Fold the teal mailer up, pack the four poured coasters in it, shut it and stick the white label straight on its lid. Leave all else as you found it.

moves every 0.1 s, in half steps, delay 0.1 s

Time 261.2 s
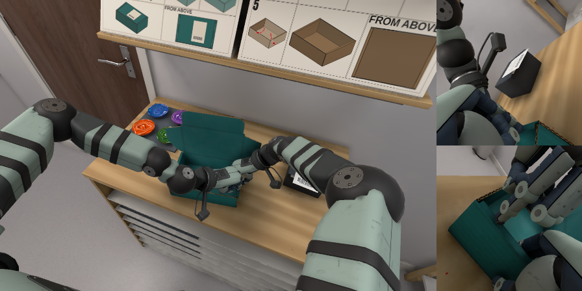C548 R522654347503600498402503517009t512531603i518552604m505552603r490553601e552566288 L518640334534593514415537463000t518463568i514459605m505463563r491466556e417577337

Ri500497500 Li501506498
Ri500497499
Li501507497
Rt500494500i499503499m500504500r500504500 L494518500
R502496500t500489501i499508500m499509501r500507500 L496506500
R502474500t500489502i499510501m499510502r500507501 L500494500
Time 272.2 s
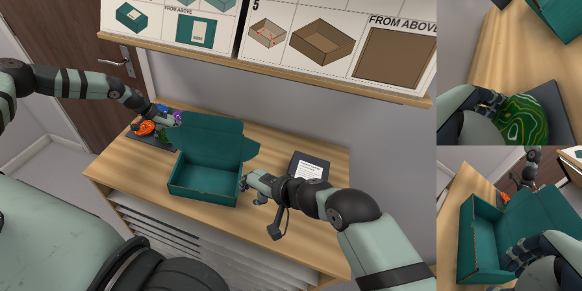C548 R524624320488598513439482577031t512518604i518561605m504561605r490561602e561575230 L457652401500600500401500486081t513511603i518410604m503412605r489415602e380570366

L498440500
L498418500
L500414498
L500442498
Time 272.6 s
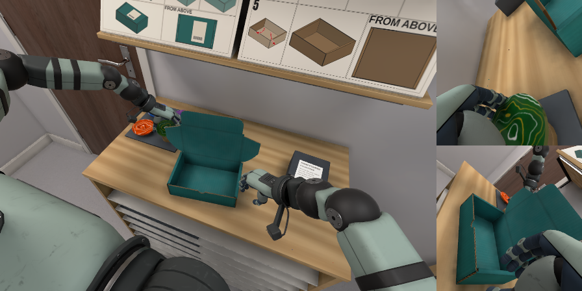C548 R524624320488598513439482577031t512518604i518561605m504561605r490561602e561575230 L457638401500600500401500486081t513511603i517410604m503412605r489415602e378561365

L498480498
hold
hold
L498498498
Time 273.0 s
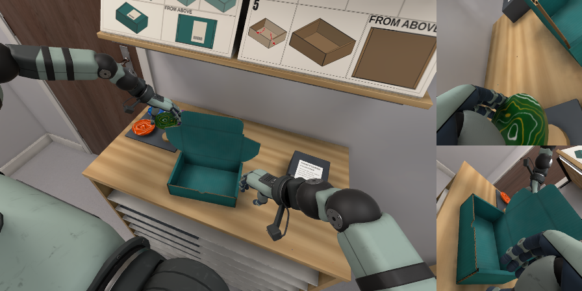C548 R524624320488598513439482577031t512518604i518561605m504561605r490561602e561575230 L457634401500600500401500486081t513511603i517410604m503412605r489415602e377560365

hold
L498496498i500505502r500502501
hold
hold
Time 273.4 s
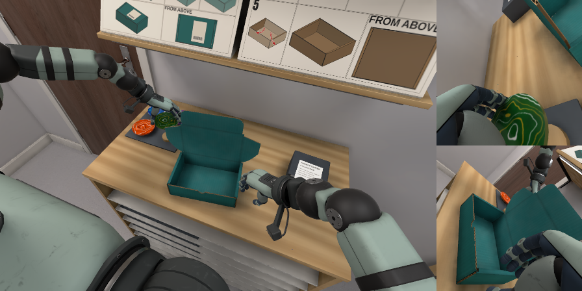C548 R524624320488598513439482577031t512518604i518561605m504561605r490561602e561575230 L457634401500600500401500486081t513511603i518409604m503412605r489415602e377559365

hold
L500492454i499505502r501500500e478500495
L502486410e461494490
L501482392e461490488
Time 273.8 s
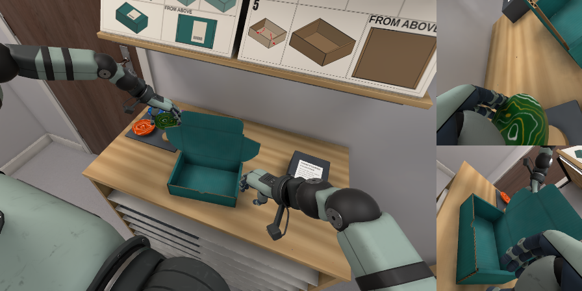C548 R524624320488598513439482577031t512518604i518561605m504561605r490561602e561575230 L457633395500600500401500486081t513511603i518409604m503412605r489415602e373559364

L501484392e476492491
L503486392
L509486395500502500500
L527488401
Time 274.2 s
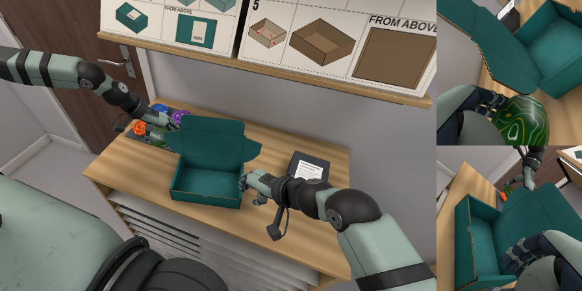C548 R524624320488598513439482577031t512518604i518561605m504561605r490561602e561575230 L457630372500600500401500486081t513511603i517409604m503411605r490415602e369556362

L550488411
L575492436
L594496459498500498500e601496515
L603498473e609502509
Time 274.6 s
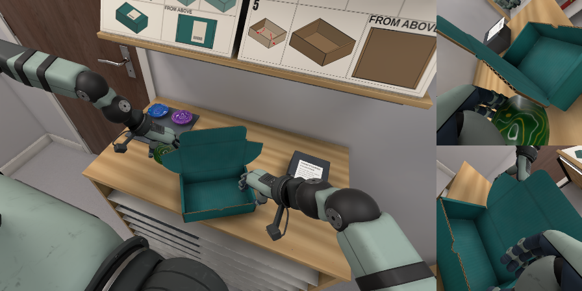C548 R524624320488598513439482577031t512518604i518561605m504561605r490561602e561575230 L470628356499600500401499486081t513511603i517409604m503411605r490415602e386553365

L601502479e604508503
L589520484
L573542484
L544564490
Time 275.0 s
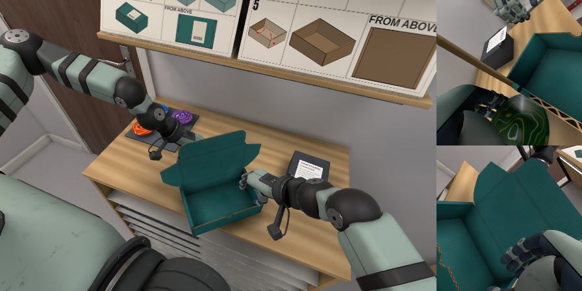C548 R524624320488598513439482577031t512518604i518561605m504561605r490561602e561575230 L491632352499600499401499486081t513511603i517409604m503411605r490415602e406557364

L516578495
L500578498
L494574502504500500500t500491503i500506502r500501500
L502500502500500500500
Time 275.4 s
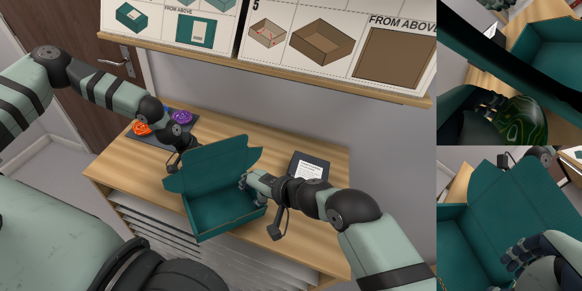C548 R523623319489598514439482577031t512518604i518561605m504561605r490561602e561574230 L495642350499600494401498486081t512511603i517410604m503411605r490414602e412563364

L510496506504500494500
hold
hold
hold
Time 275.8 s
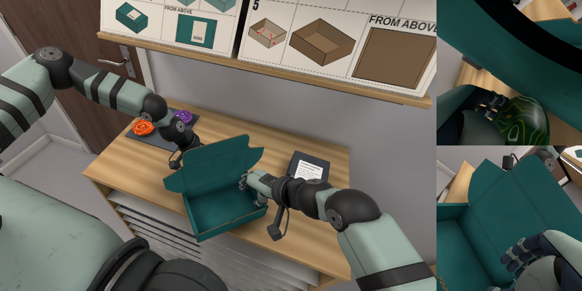C548 R525624321488598513439482577031t512518604i518561605m504561605r490561602e562575230 L496643350497600492401496487081t512513602i517410604m503411605r490414602e411563364

L492492494508500496500
hold
hold
hold
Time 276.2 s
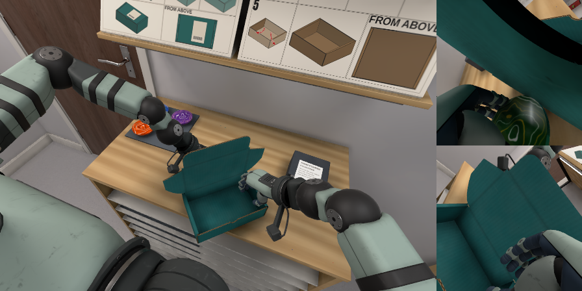C548 R523624320488598514439482577031t512518604i518561605m504561605r490561602e561575230 L496642350499600495401498487081t512513602i517410604m503411605r490414602e411563364

Rt500496500i500503500m500504500r500504500 L494488502
Rt500493500i500507500m500507500r500507500 L488476503
R496496496t500492500i500507500m500508500r500507500 L484470503
R496496498500498500500r500505500 L482470507498500500500
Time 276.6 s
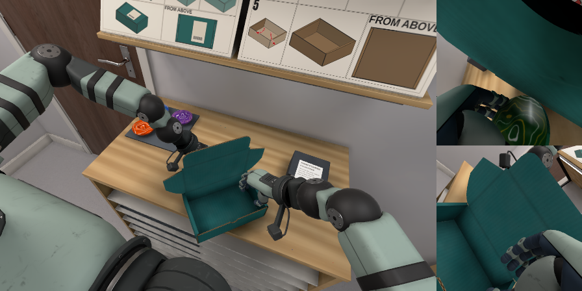C548 R524624320488598513439482577039t512514604i518565605m504565605r489566602e561575230 L495639351499600496401498487081t512513602i517410604m503411605r490414602e409560365

R500502506500484498500 L473466525
R505508512500470494500 L464464548
R505510516500464494500 L465466568
R503510516500462494500 L470472574e468492502
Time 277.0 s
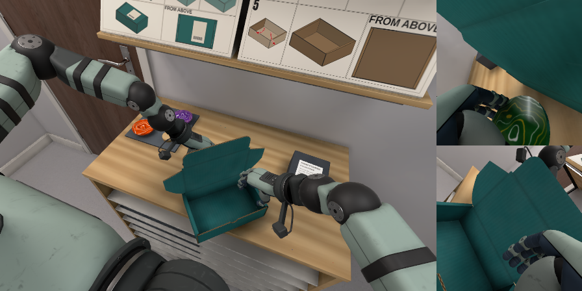C548 R525625322489599511428484567047t512510604i518568605m504569605r489569602e563562238 L489632358499600495401498487081t512513602i517410604m503411605r490414602e400555365

R505510514500462494500 L465478568e466496502
R505508512500462494500 L455484560e460498502
R505508512500462494500e495464570 L438490543e446498501
R505508514500462494500 L423494528500498502500e434500497
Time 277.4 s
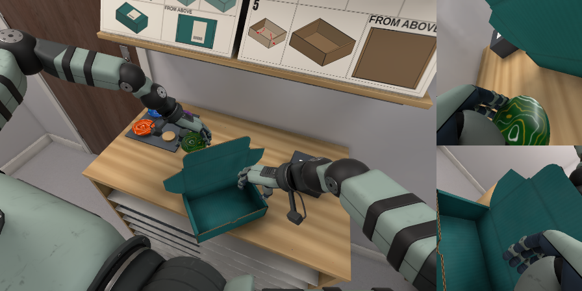C548 R526627325490599508411488544047t512510604i518568605m504569605r489569602e562551252 L481628372499600494401498487081t512513602i517410604m503411605r490414602e390554365

R503510514498462494500 L417496518
R503508514498462494500 L415498516500500500500
R505508514500462494500 L415498514
R505510514500464494500 L414500510
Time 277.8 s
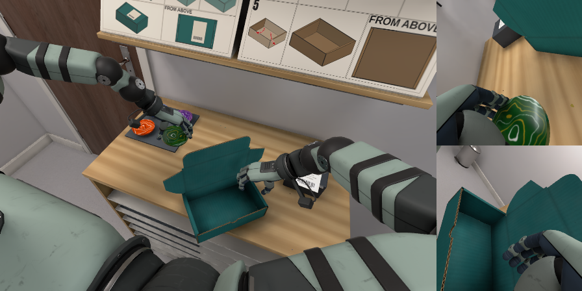C548 R528629328492600504402492517047t512510604i518568605m504569605r489569602e559545267 L464628377499600495401498486081t512513602i517410604m503411605r490414602e374554363

R505510512500464494500 L418498498
R505508512500462494500 L417498488
R505508514500462494500 L419498478
R505510514500462494500 L420498470
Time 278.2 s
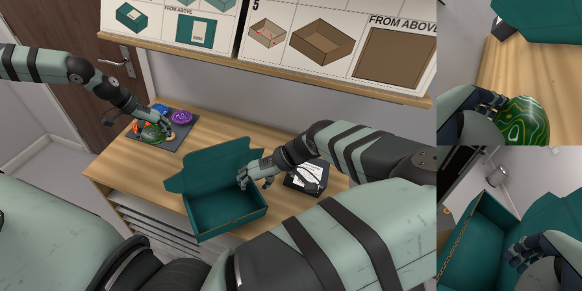C548 R529632331495600502401496489047t512510604i518568605m504569605r489569602e553542281 L446628376499600495401499486081t512513602i517410604m503411605r490414602e358555357

R507510514500462492500 L422498466
R505508512500466492500 L428498467e434522457
R502504506500478496500 L455498478
hold
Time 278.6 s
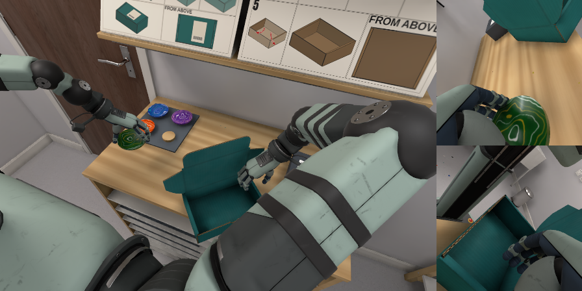C548 R530634334500600501407500464047t512510604i518568605m504569605r489569602e546540292 L431628370500600495401499486081t512513602i517410604m503411605r490414602e344559348

hold
hold
R502500498
R500502498t501503500i500498500m500498500r500498500
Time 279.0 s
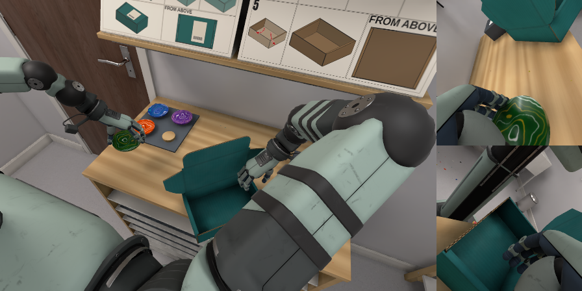C548 R531634334499600501407500463047t512510604i518568605m504569605r489569602e546540293 L430628370499600495401498487081t512513602i517410604m503411605r490414602e344559348

R502522498t501506500i500495500m500495500r500495500
R506546498498500498500
R508558498t500505500i500495500m500495500r500495500
R508556500t500504500i500495500m500495500r500495500
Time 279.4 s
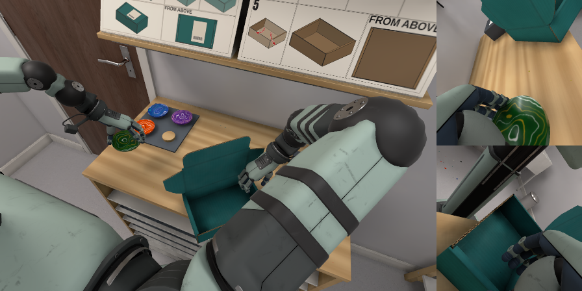C548 R531641334500600500407500463038t513515604i518564605m504565605r489565602e546545296 L430628370499600495401498486081t512513602i517410604m503411605r490414602e344559348

R504534498i500495500m500495500r500495500 Lt499490503i499505502m500503500r501501500
R500510498t500503500i500495500m500495500r500495500
R498500496t500503500i500495500m500495500r500495500 L498498496
Rt500504500i500495500m499495500r500495500
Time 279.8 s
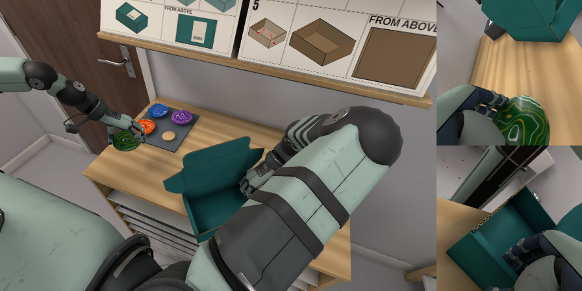C548 R532647335500600500407500463028t513518604i518558605m504559605r490559602e546548297 L430628370499600495401498487081t512512602i517410604m503411605r490414602e344559348

R500500498t500504500i500494500m499495500r500495500
Rt500504500i500494500m500495500r500495500
R500502498t500504500i500494500m500495500r500495500
Rt500504500i500494500m500495500r500495500
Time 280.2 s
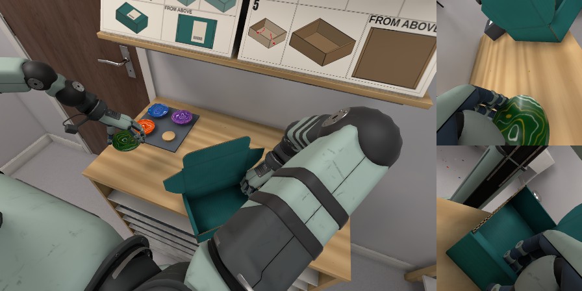C548 R532647335500600500407500463018t513522604i518552606m503553605r490553602e546549298 L430628370499600495401498486081t512512603i517410604m503411605r490414602e344559348

R498500498500504500500t499504500i500494500m500495500r500495500
R496498498500510500500t499504500i500494500m500495500r500495500
R494498498500518500500t500504500i500494500m500495500r500495500
R494500498500522500500t500499500i500497500m500494500r500495500
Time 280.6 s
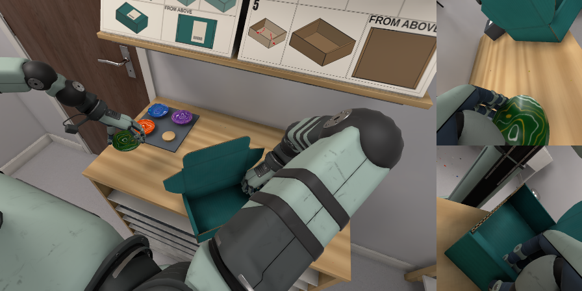C548 R532647335500600500405500468009t512525605i518546606m503547606r489548602e548549296 L430628370499600495401498487081t512512603i517410604m503411605r490414602e344559348

R492500498500524500500t501505499i500496499m500499500r500499499
R490500498500528500500t502514496i499494497m500498498r500497499
R490500500502530500500t503523492i499490495m500498497r500497499
R490500500502530500500t503524491i499490495m501496497r501497499
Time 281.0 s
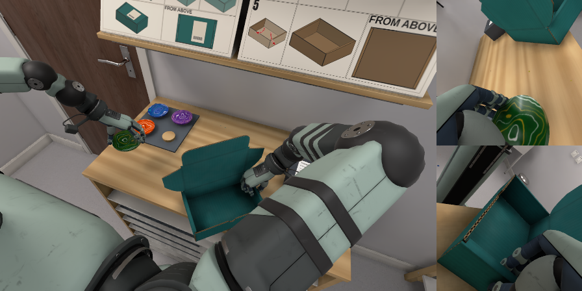C548 R530647335500600499401500486006t512525605i518543606m503545605r489547603e552550290 L430628370499600495401498486081t512512603i517410604m503411605r490414602e344559348

R490498500500530500500t502521492i499486494m501495498r501497499
R490498500500532500500r501497499
R490498500500530500500r500496498
R490498498500528502500i502485494m500496498 Lt501491503r499502501
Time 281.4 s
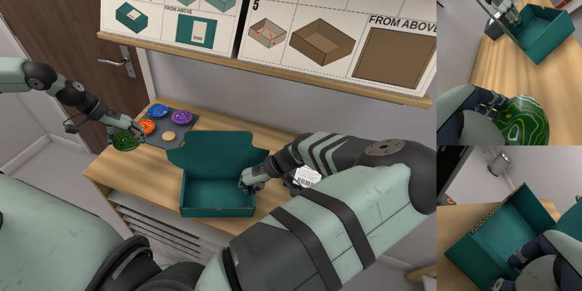C548 R528647336500600499400501509005t512527604i514544606m504545605r490544602e556552284 L430628370499600495401498486081t512512603i517410604m503411605r490414602e344559348

R490498498502528502500
R490500500502526500500i502484493r500499500
R492500500500522500500i498485493r500499500
R492498500500518500500 Lt499490503r501500500
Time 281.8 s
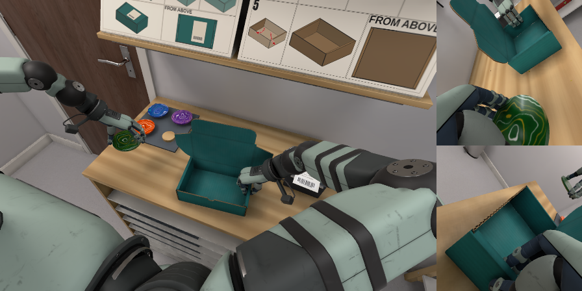C548 R526647336500600500404500529005t513527604i517543606m504544605r489545602e558553279 L430628370499600495401498487081t513512603i517410604m503411605r489414602e344559348

R494498498500514500500i499487494
R496500498500510500500
hold
Ri494490495m500497499r501497499
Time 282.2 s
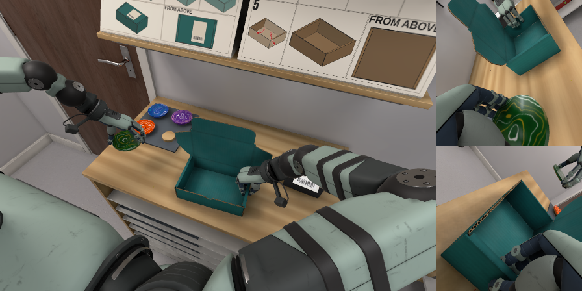C548 R525647336500600500407500537005t513526605i523541605m504544605r489545602e559554277 L430628370499600495401498486081t512512603i517410604m503411605r490413602e344559348

R500498498500500500500
hold
Ri498487494r501496498
R498500498
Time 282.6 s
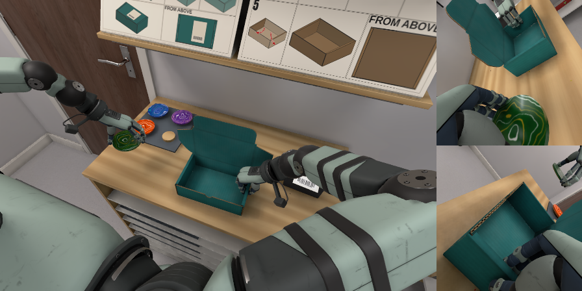C548 R525647336500600500407500538005t512527604i517544606m504545605r490545603e559554277 L430628370499600495401498487081t512512603i517410604m503411605r490413602e344559348

Rt501511497i500493497m500498499r500498499
Rt499500500i499500500m500501500r500501500
R500498496i498501500
Rt500499500i499501500m500501500r500502500
Ri499501500m500501500
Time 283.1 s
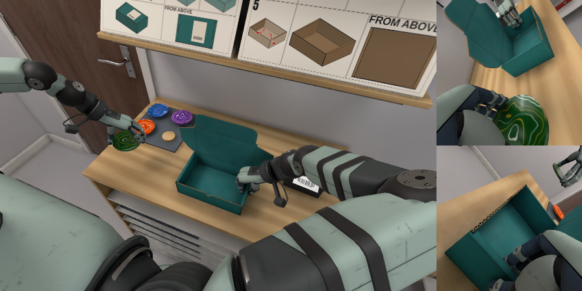C548 R525647336500600500407500538008t512525605i517545606m503546605r490546602e559554277 L430628370499600495401498487081t512512603i517410604m503411605r490413602e344559348

Rt500499500m500502500r500502500
Rt500496499i499505499m500505500r500505500 Lt499492502i500506502m501504501r500501500
Rt500492499i500514499m500510500r500509500
Rt500491500i500516499m500512500r500509500
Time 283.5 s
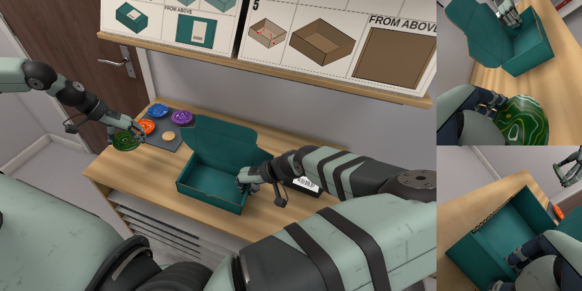C548 R525647336500600500407500537013t512523604i516547605m503549605r490549602e559554277 L430628370499600495401498486081t512512603i517410604m503411605r490413602e344559348

Ri501512500m500510500r500510500
Rt500497500m500506500r500507500
Rt500501500m500503500r500505500
hold
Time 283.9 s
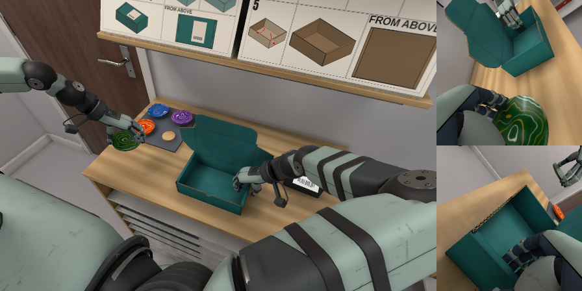C548 R525647336500600500407500538033t512516604i517561605m503560605r490560602e559554277 L430628370499600495401498486081t511512603i517410604m504411605r490414602e344559348

R498498498 Lt501492503r500501500
hold
hold
R500496498
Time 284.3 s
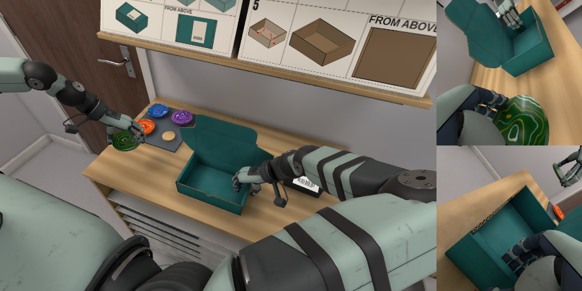C548 R525647336500600500407500538032t512517604i517561605m503561605r490562602e559554277 L430628370499600495401498486081t512512603i517410604m504411605r490414602e344559348

hold
hold
hold
R500482498
R500456498
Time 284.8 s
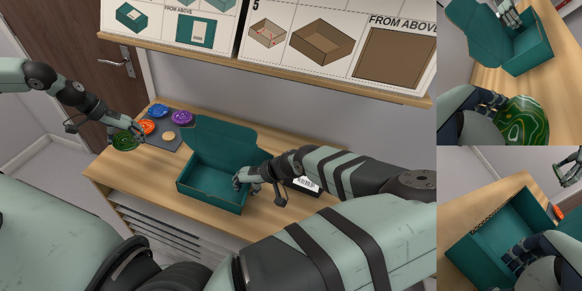C548 R525646336500600499407500538032t512517604i517561605m503561605r490562602e559553276 L430628370499600495401498486081t512512603i517410604m504411605r490414602e344559348

R506438494502504502500
R515438485504512504500
R527450477504520508500 L517498489502502500500
R537466472504526510500 L553500477504506500500
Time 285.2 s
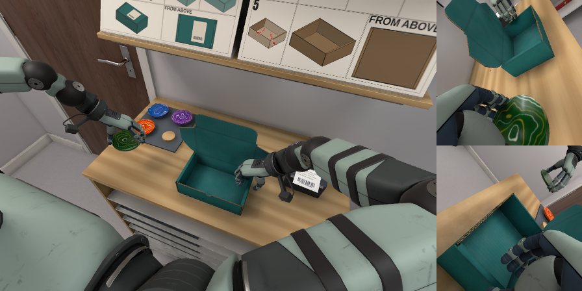C548 R527635334498600502410497543032t512517604i517561605m503561605r490562602e561549265 L430628370499600495401498487081t512512603i517410604m504411605r490414602e345558349

R543478470506528510500 L579502468504510500500
R545482470507528512500 L586504466504512500500
R543480470507528512500 L584504466504512498500
R538478468506528510500 L582504464506512498500e580496538
